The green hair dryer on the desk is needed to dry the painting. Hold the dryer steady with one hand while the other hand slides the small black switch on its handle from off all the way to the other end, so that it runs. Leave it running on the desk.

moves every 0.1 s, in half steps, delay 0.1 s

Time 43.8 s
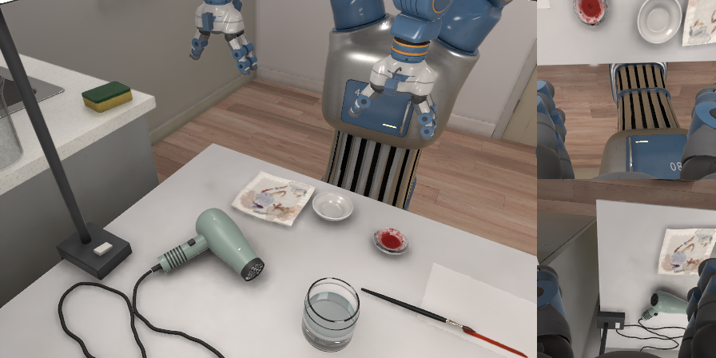C538 R478578458500600500588500453115t500428616i515570617m485570617e508473508 L563588410500600500412500548115t500572616i515429617m485429617e604476440

hold
R500504500 L500504500
R500514500e500514500 L500512500e500514500
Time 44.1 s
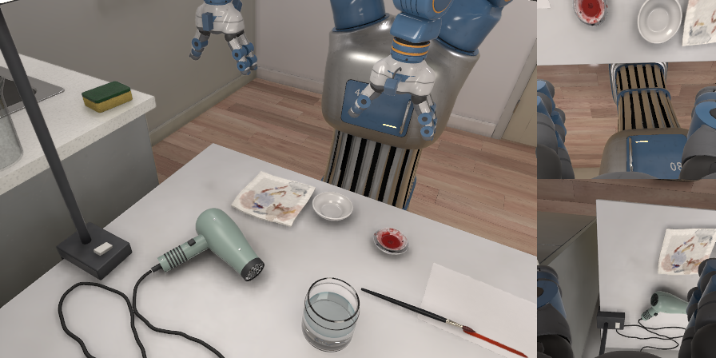C538 R478579458500600500588500453115t500428616i515570617m485570617e508473508 L562588410500600500412500548115t500572616i515429617m485429617e604476440

R500526502e500528502 L500526500e502528501
R500538502e500538502 L500538502e500538500
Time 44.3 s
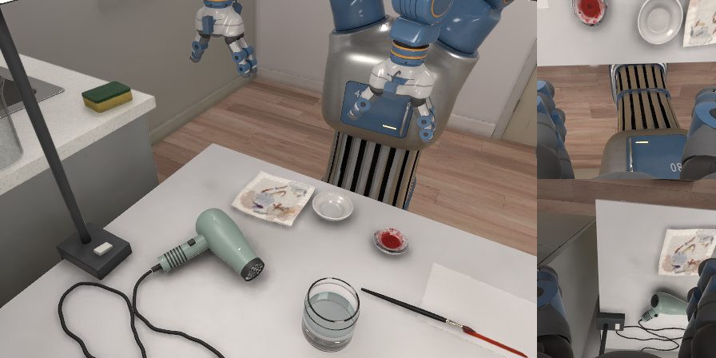C538 R478583458500600500588500453115t500428616i515570617m485570617e508476508 L562592410500600500412500548115t500572616i515429617m485429617e604479440

R500546500e497542497 L500546502e496544499
R500550500e497544495 L500550500e495546497
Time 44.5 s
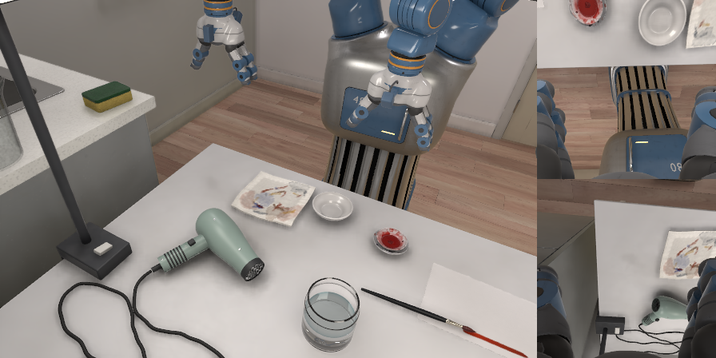C538 R478589458500600500588500453115t500428616i515570617m485570617e507481507 L563598410500600500412500548115t500572616i515429617m485429617e604484440

R500544500e500542498 L500544500e498542499
R500538502e500540500 L500538500e500540500
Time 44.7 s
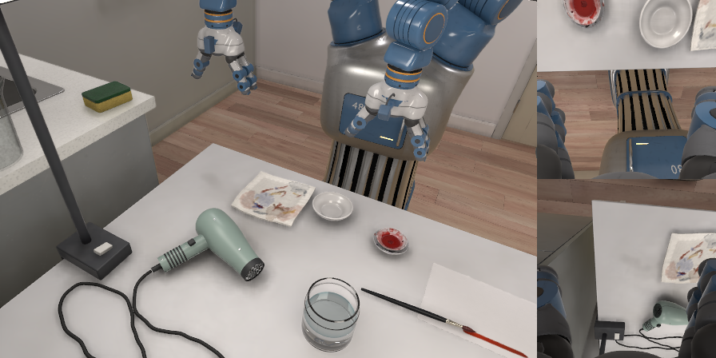C538 R477594458500600500588500453115t500428616i515570617m485570617e507486507 L562602410500600500412500548115t500572616i515429617m485429617e603489440

R500538502e500540502 L500538502e500540500
R500538502e500540502 L500540502e502540500
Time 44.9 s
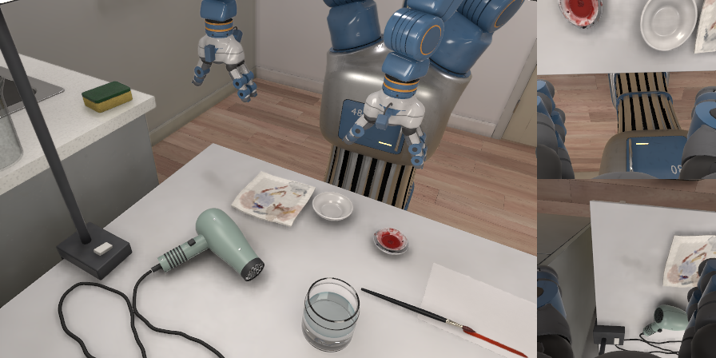C538 R477598458500600500588500453115t500428616i515570617m485570617e507490507 L562607410500600500412500548115t500572616i515429617m485429617e603493440

R500538500e500540500 L500538500e502540500
R502538500e500538500 L502536500e500538502
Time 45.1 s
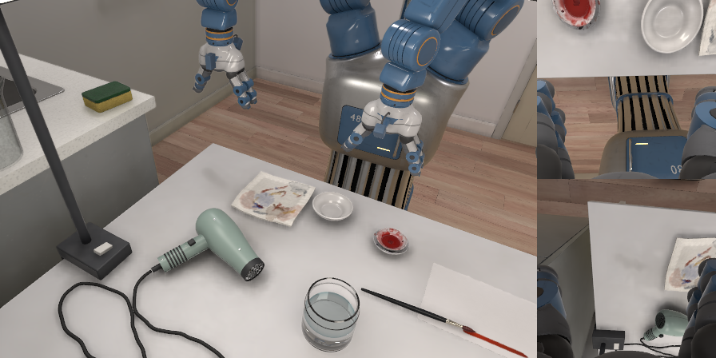C538 R477601458500600500588500453115t500428616i515570617m485570617e507494507 L562610410500600500412500548115t500572616i515429617m485429617e604497440

R502538500e500540500 L502538500e500538500
R500538502e500540500 L500538500e500540500
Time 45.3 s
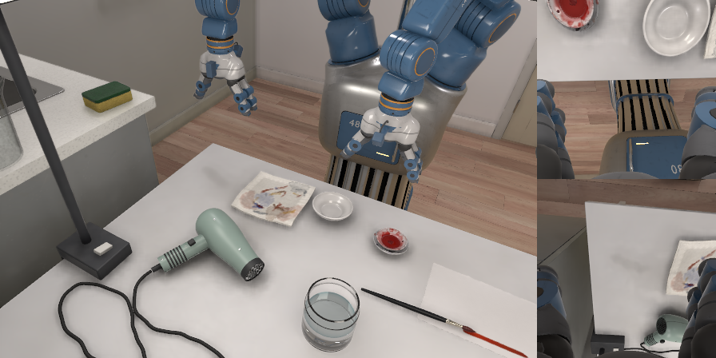C538 R478605458500600500588500453115t500428616i515570617m485570617e507499507 L563614410500600500412500548115t500572616i515429617m485429617e604502440

R500538502e500540500 L500538500e500540500
R500536500e502538501 L500536500e500538502
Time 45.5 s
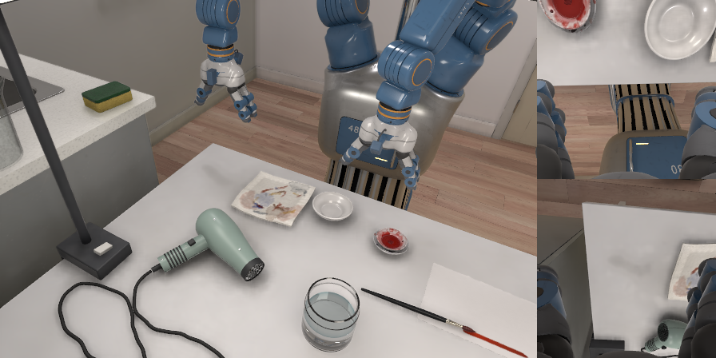C538 R478610458500600500588500453115t500428616i515570617m485570617e507503507 L563619410500600500412500548115t500572616i515429617m485429617e604506440

R500530500e503536503 L500530502e505536503
R500516500e503524505 L500516502e507524504
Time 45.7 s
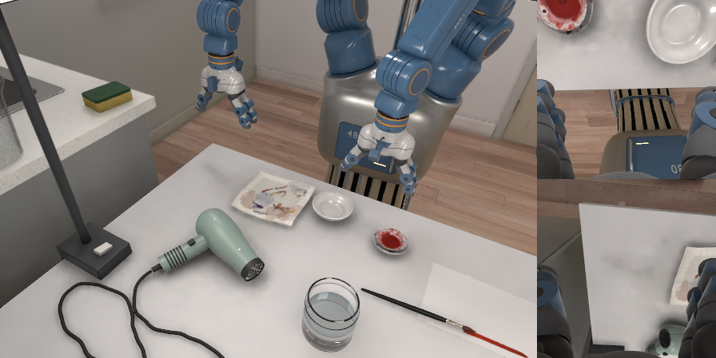C538 R478614458500600500588500453115t500428616i515570617m485570617e508507508 L563623410500600500412500548115t500572616i515429617m485429617e604510440

hold
L500500500
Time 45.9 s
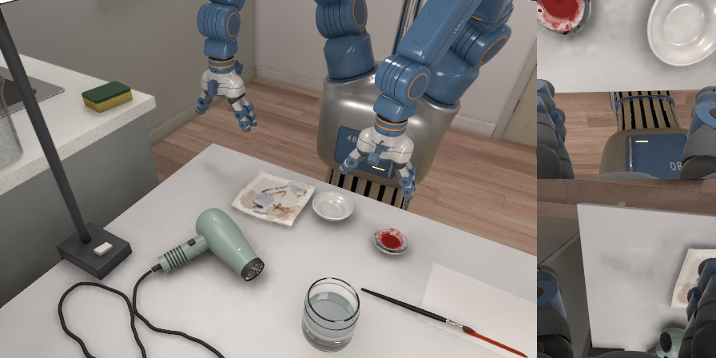C538 R478614458500600500588500453115t500428616i515570617m485570617e508508508 L563623410500600500412500548115t500572616i515429617m485429617e605511440

hold
hold
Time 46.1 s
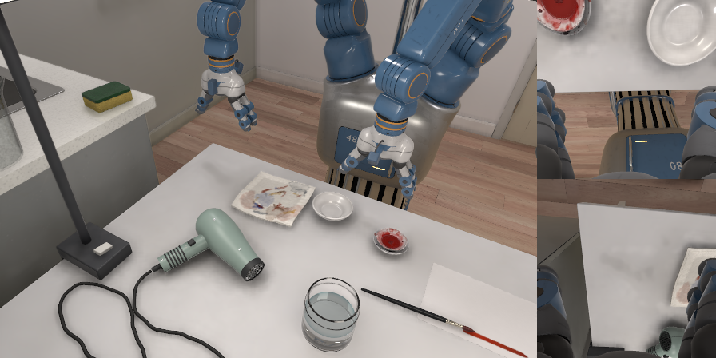C538 R478614458500600500588500453115t500428616i515570617m485570617e508508508 L562623410500600500412500548115t500572616i515429617m485429617e604511440

hold
R497498488495504497500 L487496497500494502500t500496500i500505500m500505500
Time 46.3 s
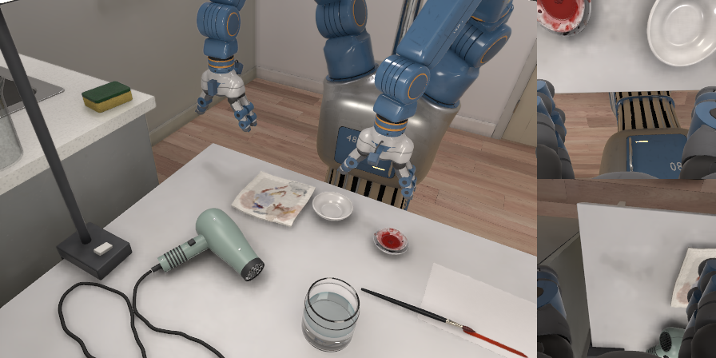C538 R478614458501600500588499452115t500428616i515570617m485570617e508508508 L562623410500600500412500547115t500572616i515429617m485429617e604511440

R494496473490508492500 L473490492499486506500t500489500i500511500m500511500
R490494457485512489500 L458486487498480511500t500488500i500512500m500512500
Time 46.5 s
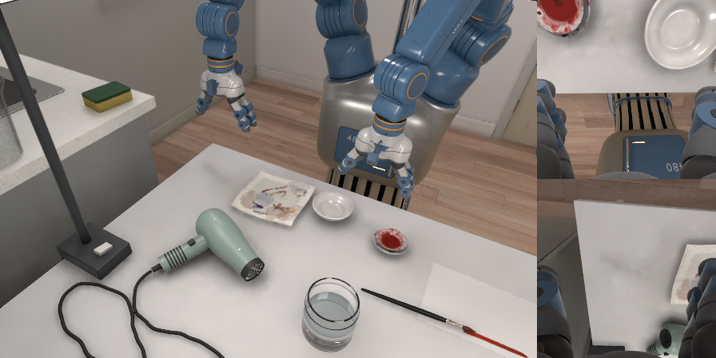C538 R477613454504600495586494449115t500428616i515570617m485570617e507509508 L559622408497600500409497541107t500566617i515436618m485436618e604511440

R489492445482516486500 L447482484499474513500t500492500i500504500m500504500
R487490437480518484500 L438482482499470515500t500495501i500503501m500503501
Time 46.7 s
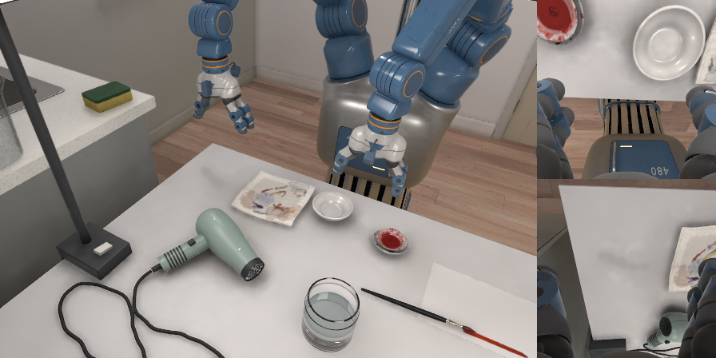C538 R475612448509599488582485444115t500428616i515570617m485570617e505511507 L552620406492600499405493531098t500561616i515440618m485440618e602512440

R484490432477520483500 L433482479500466516500t500499500i500501500m500501500
R484490432477520483500 L433482477500466516500t500497500
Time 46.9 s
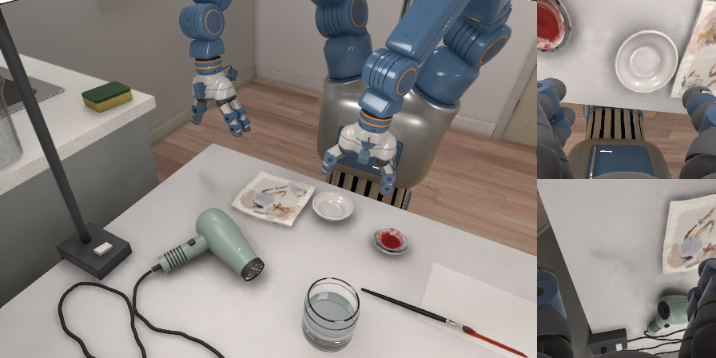C538 R474612442513597481578478441115t500428616i515570617m485570617e502514506 L547618405487599498403488522097t500560617i515440618m485440618e600513441

R486488431477520483500 L431484477499466515500t500489501i500509501m500509501
R486488431475520483500 L431488477499466515500t500481500i500515501m500515501
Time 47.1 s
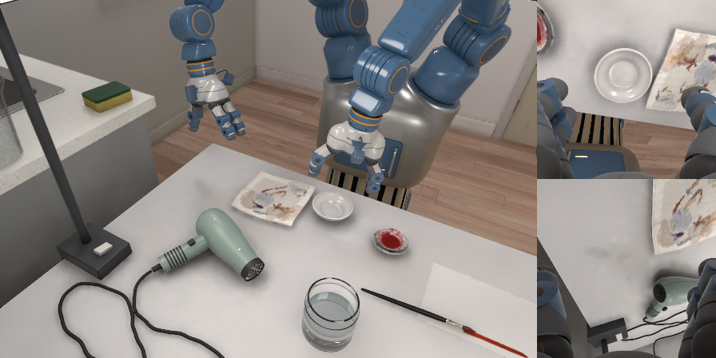C538 R472610432519593469569465437115t500428616i515570617m485570617e499518504 L537616401481598495402482506089t500555617i515444618m485444618e597515441

R484490432475520483500 L431488477498466517500t500501499i500501499m500501499
R486490431475520483500 L431490477498468517500t500498499i500502499m500502499
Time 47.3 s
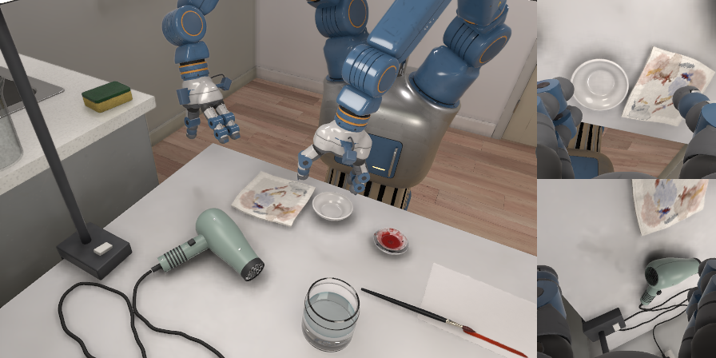C538 R470609427521590462564458436115t500428616i515570617m485570617e496521503 L531615399477597492403477496076t500548617i515450619m485450619e593517441

R486488431477520483500 L431492477500468516500t500510498i500493498m500493498
R485488429477520483500 L429494478500466516500t500507499
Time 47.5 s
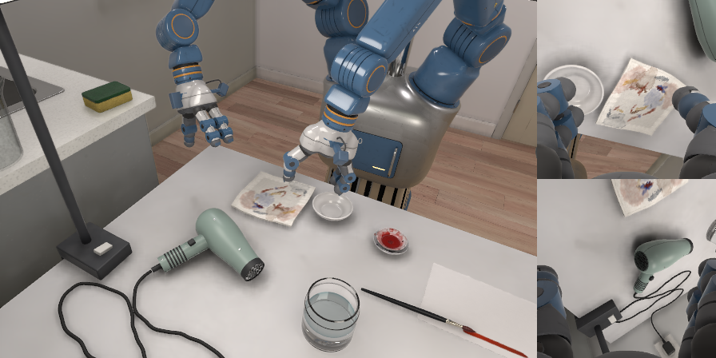C538 R468608417524583450553446435115t500428616i515570617m485570617e494525502 L521614396471595488407470481085t500554616i515446618m485446618e589519442

R484490432475520483500 L429498478498466517500
R486490431475520483500 L431500479497466515500i500498500m500498500
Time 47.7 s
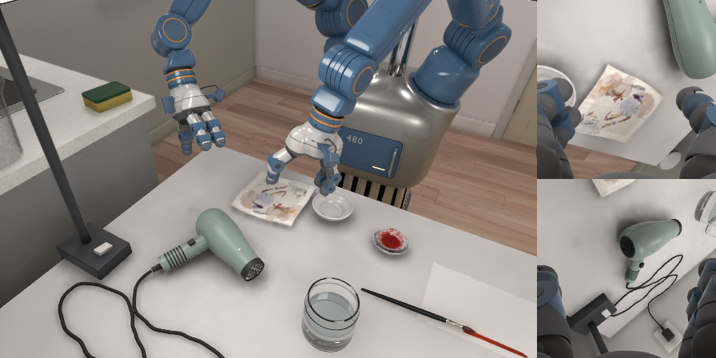C538 R467607411525578443547439436115t500428616i515570617m485570617e491529500 L515614394468594485410465472090t500557616i515444617m485444617e584522443

R486488431477520483500 L431500477497466515500e446536525
R486488431477520483500 L429502478498468517500e439542531
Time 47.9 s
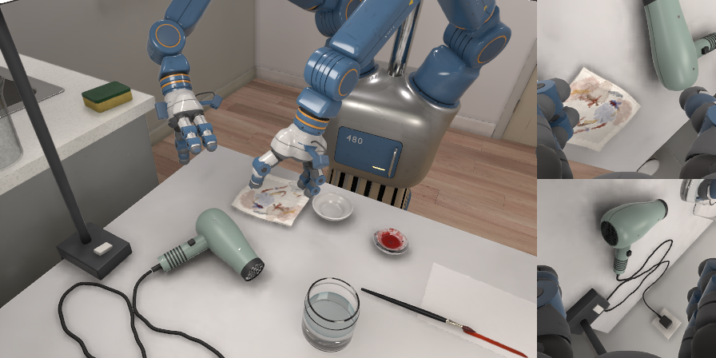C538 R465605401526570433535429439115t500428616i515570617m485570617e489534498 L506614391465591479419459459093t500558616i515443617m485443617e578526446

R484490434477520483500 L431504479500468516500e442548532
R486490440478520485500 L438506480499470515500e447552527
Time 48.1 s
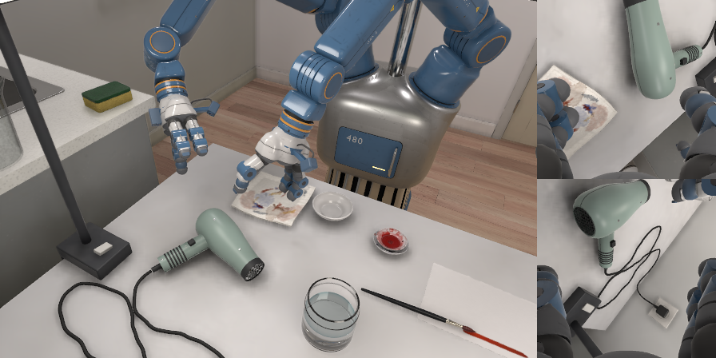C538 R463604394525562426526422443115t500428616i515570617m485570617e488539496 L498615389462589475427455449093t500558616i515443617m485443617e572532449

R489492447481516488500 L446506482499474513500e456550523
R493492461486512491500 L460504487498480509500
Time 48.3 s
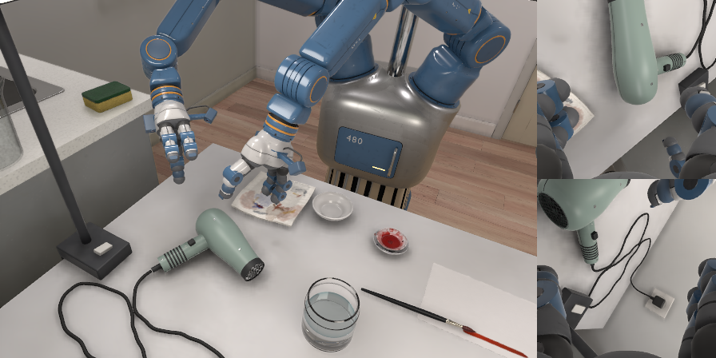C538 R463604390523557422520418446115t500428616i515570617m485570617e486543494 L494616387461588472432452444093t500558616i515443617m485443617e567538451

R496494474490508494500 L474504494497486507500
R497496488495504497500 L487502497
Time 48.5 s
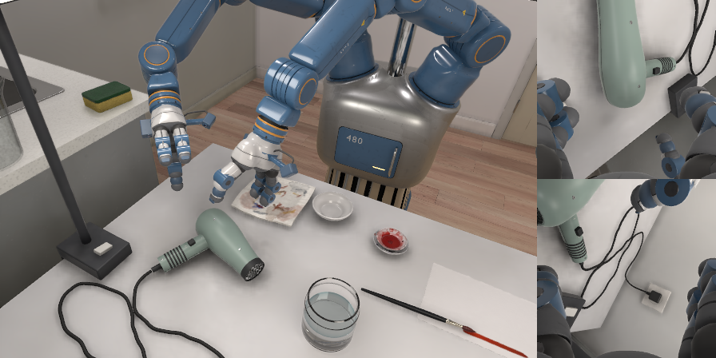C538 R462603387522554419517416449115t500428616i515570617m485570617e486545493 L491616386461587469437450441093t500558616i515443617m485443617e565541453

hold
hold
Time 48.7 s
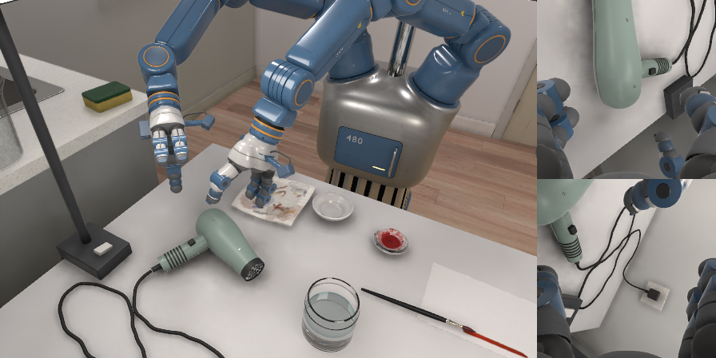C538 R462603386522553418516415449115t500428616i515570617m485570617e486546493 L490616386461586468437450440093t500558616i515443617m485443617e564541453

hold
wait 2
L498510499t500495500i500505500m500505500
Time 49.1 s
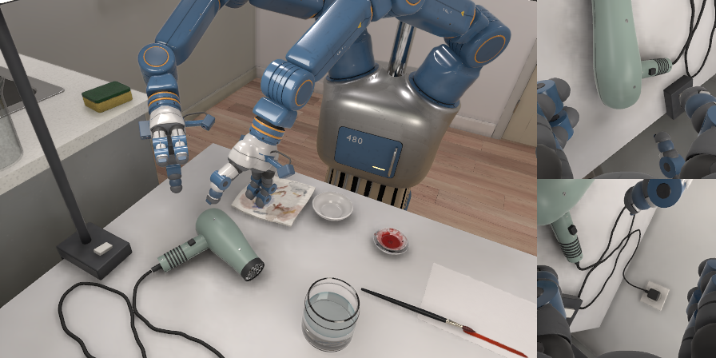C538 R462603386522553418516415449115t500428616i515570617m485570617e486546493 L490616386461586468437450441093t500558616i515443617m485443617e564541453

L495522497502500500500
L492534494
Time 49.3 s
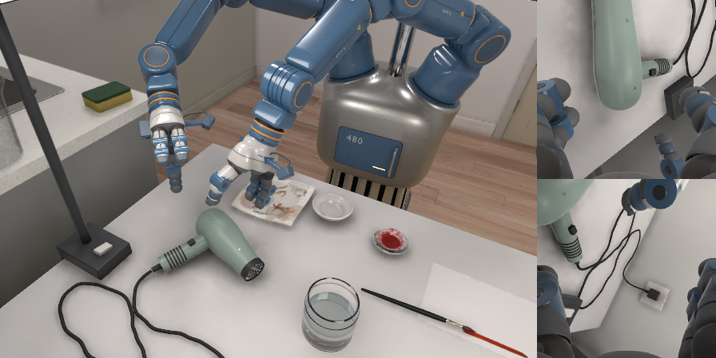C538 R462603386522553418516415449115t500428616i515570617m485570617e486546493 L490619386461587469437450440087t500556616i515446617m485446617e564544452

L489540490501500498500t500495500i500505500m500505500
L487544491t500495500i500505500m500505500
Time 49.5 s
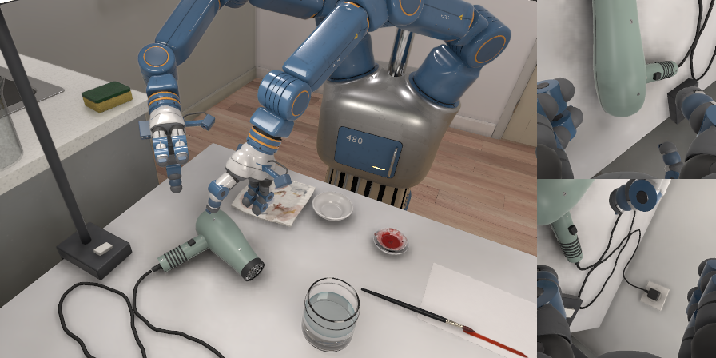C538 R462603386522553418516415449115t500428616i515570617m485570617e486546493 L488623384461587469437451440083t500554616i515448617m485448617e563549450

L487544489501500498500t500495500i500505500m500505500
L489544488t500495500i500505500m500505500
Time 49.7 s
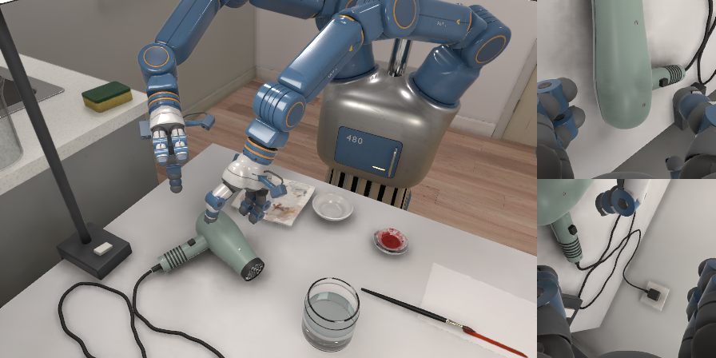C538 R462603386522553418516415449115t500428616i515570617m485570617e486546493 L487628383462588470436452440078t500551616i515451617m485451617e561555449

L489542490501500498500t500495500i500505500m500505500
L492534492t500495500i500505500m500505500
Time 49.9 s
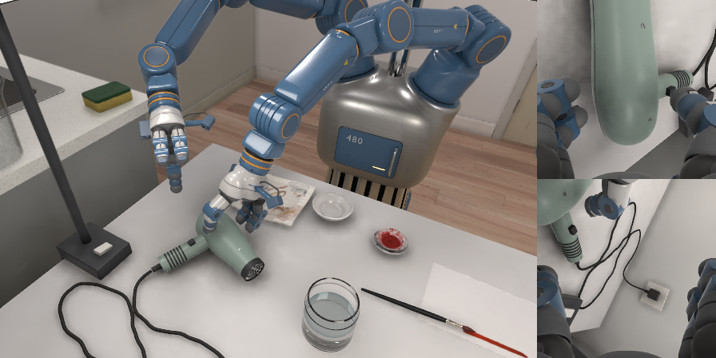C538 R462603386522553418516415449115t500428616i515570617m485570617e486546493 L486633382463588470436453439073t500548616i515453617m485453617e560562448

L491524498t500495500i500505500m500505500
L496510499t500495500i500505500m500505500
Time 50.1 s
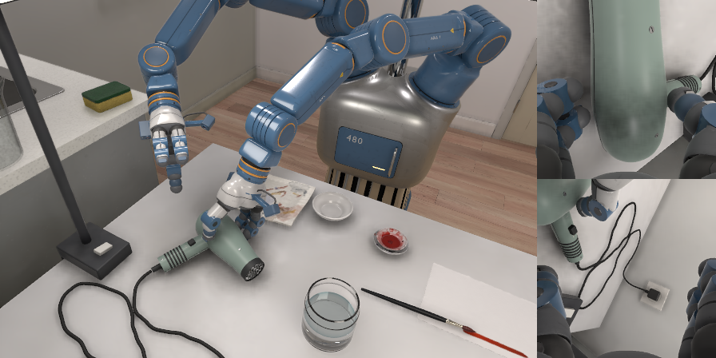C538 R462603386522553418516415449115t500428616i515570617m485570617e486546493 L485636381463588470436453439067t500546616i515456617m485456617e560567448

Lt500501500i500505500m500505500
Lt500501500i500505500m500505500
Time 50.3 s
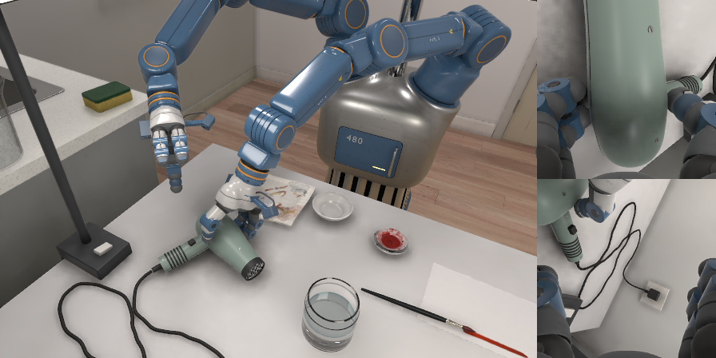C538 R462603386522553418516415449115t500428616i515570617m485570617e486546493 L485636381463588470436453439065t500546616i515459617m485458617e560568448

R500500500 Li500505500m500499500
Li500505500m500499500
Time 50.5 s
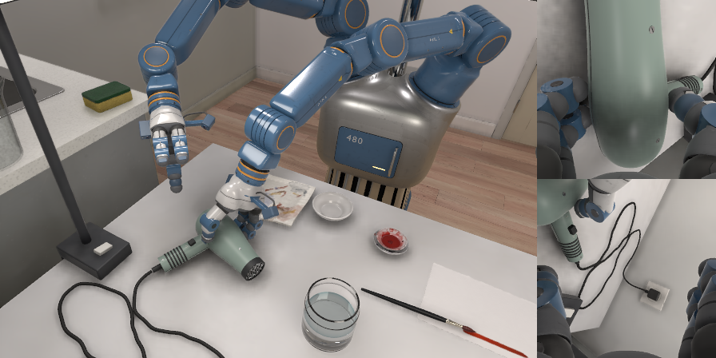C538 R462603386522553418516415449115t500428616i515570617m485570617e486546493 L485636381463588470436453439065t500547616i515462618m485457617e560568448

Li500505500
Lt500492499i500505499m500506499
Lt500484498i500510498m500513498
Lt500478495i500515495m500518496
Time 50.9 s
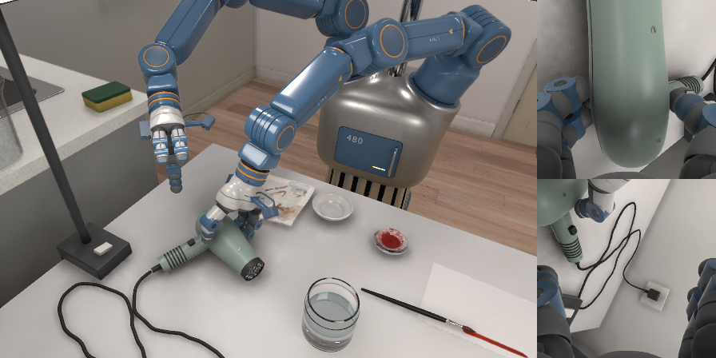C538 R462603386522553418516415449115t500428616i515570617m485570617e486546493 L485636381463588470436453439062t500545616i515462618m485459617e560568448

Lm500516496
R502500500 Lt500479495i500517495m500517496
R504506491 L505500503502506500500e497500505
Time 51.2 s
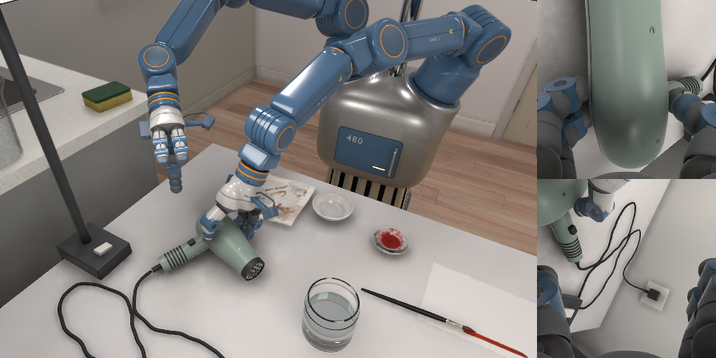C538 R462603386522553418516415449115t500428616i515570617m485570617e486546493 L485636381463588470436453439061t500545616i515462617m485460617e560568448

R506514484 L508500506502512500500e499488504
R509520475500502498500 L511500510500518500500
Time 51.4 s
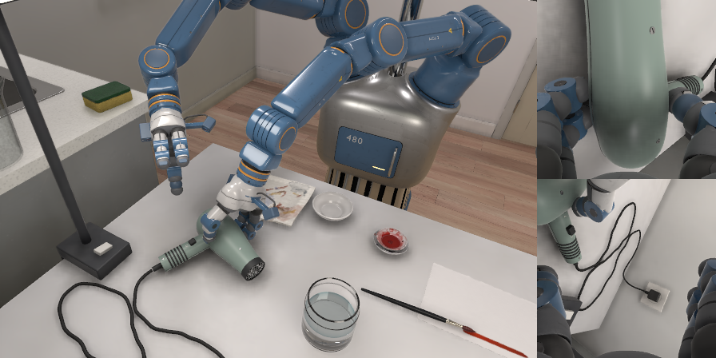C538 R463605384522553418516415449115t500428616i515570617m485570617e486548491 L485636382462588472434453442061t500545616i515462617m484460617e560567448

R510524471 L513500511500524498500
R511528469500502498500 L515500511500526498500
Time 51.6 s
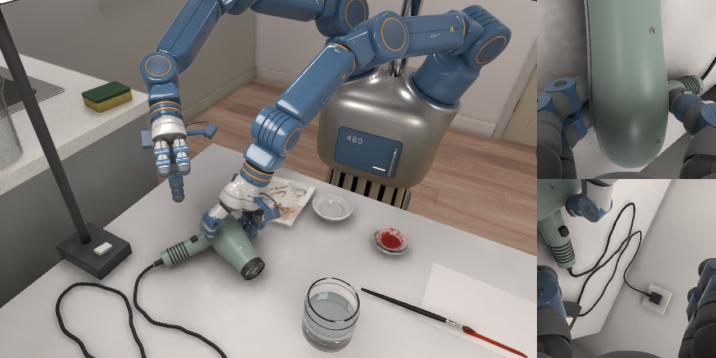C538 R464608381522553418515415449115t500428616i515570617m485570617e487550488 L487636383460588475429453448061t500545616i515462617m484460617e560563448

R511528469 L515500511500524500500
R510522475498500499500 L511500510502520500500
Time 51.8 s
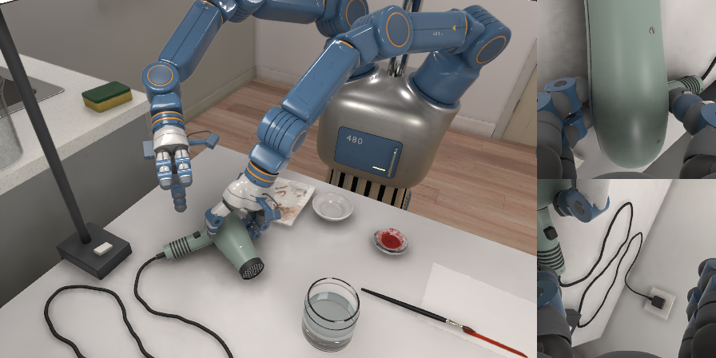C538 R465612377522553418514415449115t500428616i515570617m485570617e488554485 L488636384457588480424453456061t500545616i515462617m484460617e561560447

R506514484 L508500506501514498500
R503506493
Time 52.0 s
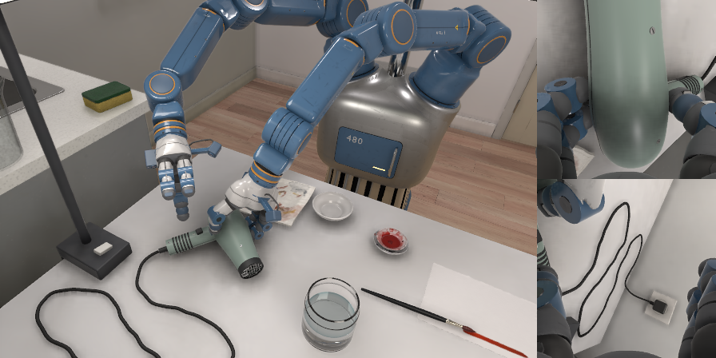C538 R466613375523552418514415450115t500428616i515570617m485570617e488557484 L489636384457588482422453459061t500545616i515462617m484460617e562559446

L502500501500502500500
R500498500
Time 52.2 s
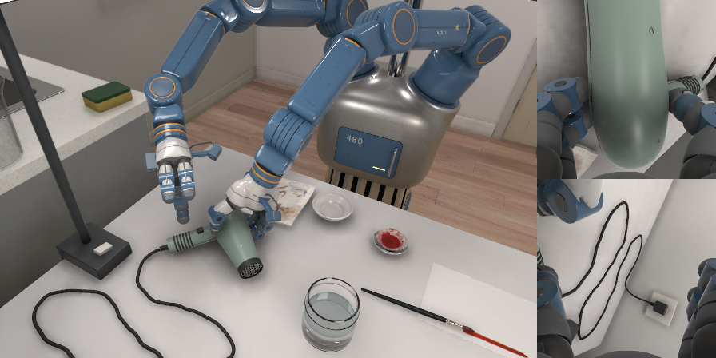C538 R466613375522552418514415450115t500428616i515570617m485570617e488557483 L489636385456588482422453459061t500545616i515462617m484460617e562559446

hold
R500500500
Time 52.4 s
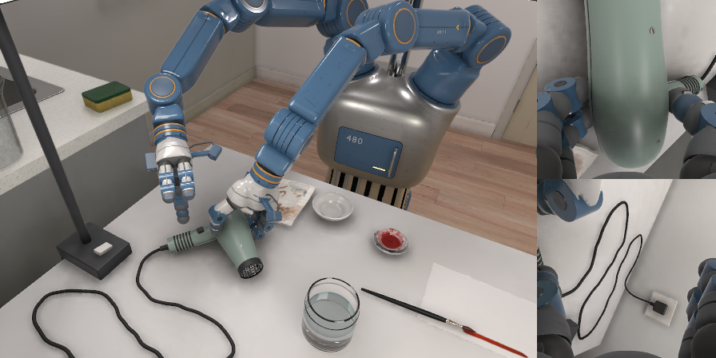C538 R466613375522552418514415450115t500428616i515570617m485570617e488557483 L489636384456588482422453459061t500545616i515462617m484460617e562558446

R503508493
R507516488
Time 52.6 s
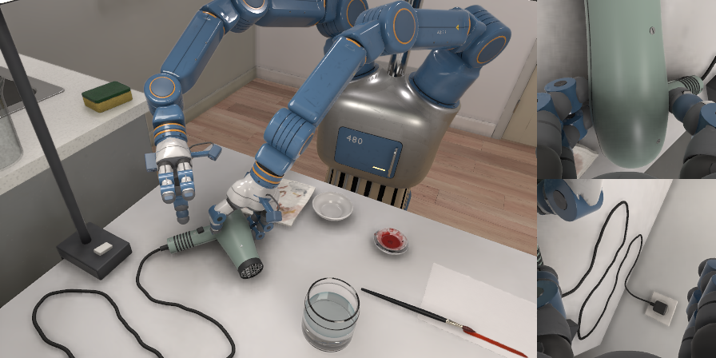C538 R466614375522552418514415450115t500428616i515570617m485570617e489558483 L489636385456588482422453459061t500545616i515462617m484460617e562559446

R510520489
R509520494
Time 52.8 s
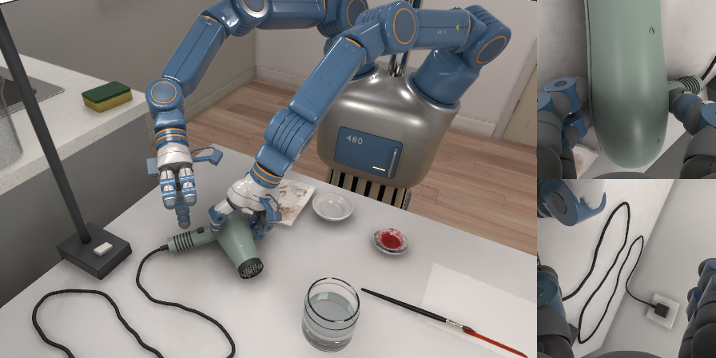C538 R467616373522552418514415450115t500428616i515570617m485570617e489560481 L489636384456588482422453459061t500545616i515462617m484460617e562558446

R506516499
R507512503
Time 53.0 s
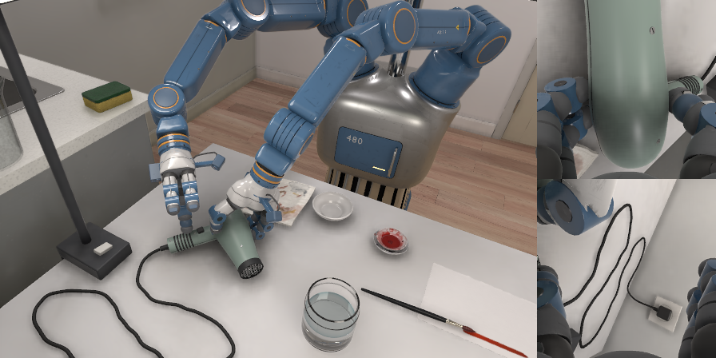C538 R467618373522552417514414450115t500428616i515570617m485570617e489561481 L489636384456588482422453459061t500545616i515462617m484460617e562558446

R509508504
R514506505
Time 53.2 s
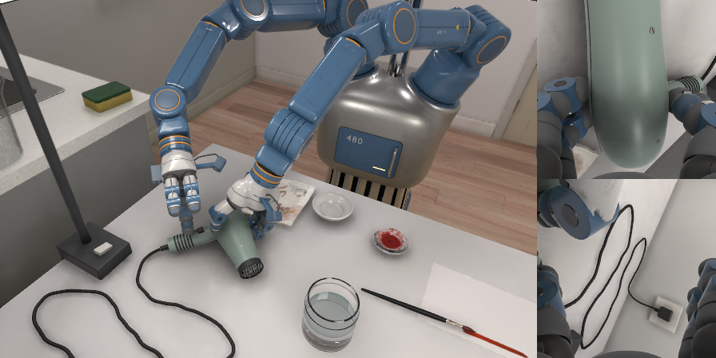C538 R468618373522552417514415450115t500430616i515570617m485570617e489560482 L489636385456588482422453459061t500545616i515462617m484460617e562559446

R515506505 L498500500
R515506505t500497499
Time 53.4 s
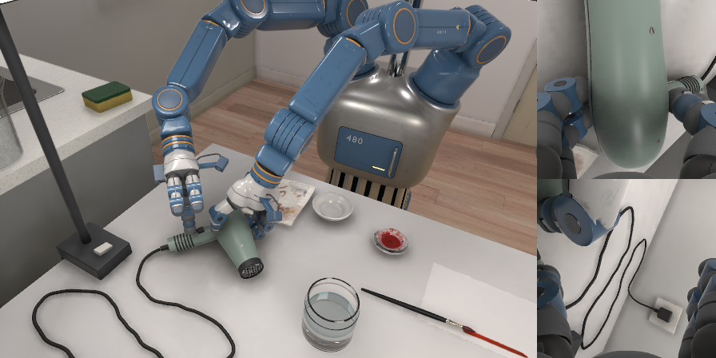C538 R470618374522552417515415450115t500431617i515570617m485570617e488559482 L489636385456588482422453459061t500545616i515462617m484460617e562559446

R514506505 L496500499
R516506506t500496498
